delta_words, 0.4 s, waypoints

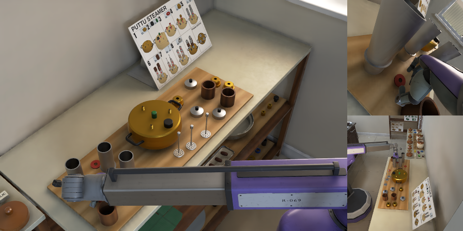R -248 1117 735, 0 100 0, 45 0 90, 23, tips 16 19 106, 16 77 105, 6 36 87, -8 32 78, -18 32 71. Base. Camera 1148, -1 71 70, 100 1 0

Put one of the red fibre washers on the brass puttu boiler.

R left 1 down 22 close 1t500501499i500498500m500500500r500500500l500501500 B500500500
